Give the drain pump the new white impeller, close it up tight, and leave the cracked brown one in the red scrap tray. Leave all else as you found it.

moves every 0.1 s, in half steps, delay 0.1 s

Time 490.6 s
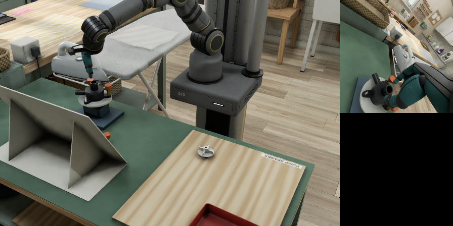C532 R432652560500600499478501598020t513516605i512562606m506536562e502592581

R482524578501610498500e428562501
R486532571501602498500e430562511
R489536559501590498500
R492536543501572498500
R496534527500552500500
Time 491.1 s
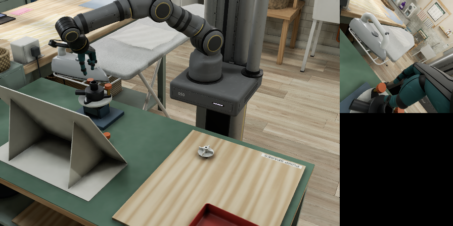C532 R429658574500600500548500588020t513516605i512562606m506536562e489604583

R497528514500534500500
hold
hold
hold
hold
R500510500500512500500t500502500i500498500
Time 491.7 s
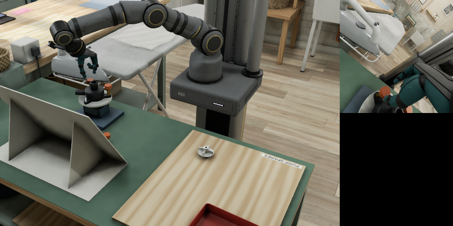C532 R428662576500600500561500579020t513516605i512562606m506536562e486607584

R500522500500520500500
R500532500500520500500
R500534500
R500528500
R500520500
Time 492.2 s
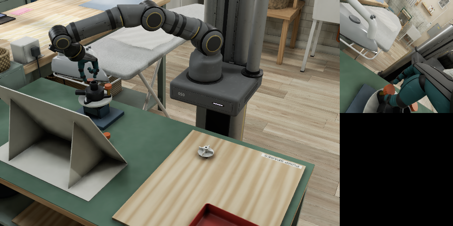C532 R428668576500600500569500573018t513518605i513560606m506536562e484610584

hold
hold
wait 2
Rt499505500i500493500
hold
Ri501493500
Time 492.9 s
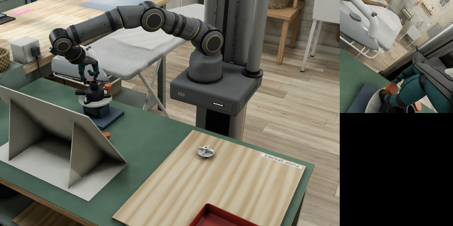C532 R428669576500600500568500573014t513520605i513557606m506536562e484611584

Rt500502500i500498499
R500500500500498500500t501506498i501491497
R500500500500494500500t501513496i502484495m500500498
R500500500500476500500t502518494i503480493m500500497
R498498499500452500500
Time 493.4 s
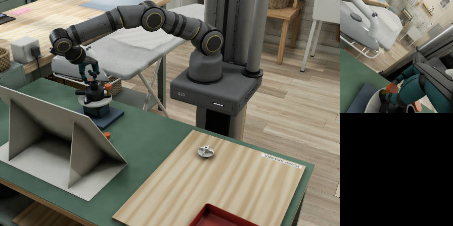C532 R428669576500600500565500576010t513523604i513554605m506537560e485610583

R498498499500418500500m500500497
R498498499500390500500m500500497
R500498500500372500500e574408518
R500498500500364500500m500500497
R500498500502364501500
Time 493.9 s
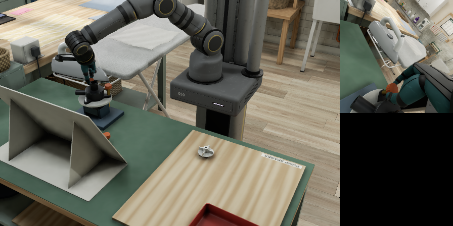C532 R428669576500600500505500600010t513523604i513554605m506537557e494598583

R500498500499364502500
R500498500499364502500t501517495m500500498
R500498500500364500500
R500500500500364500500
R500500500500368500500t500518495m500501499
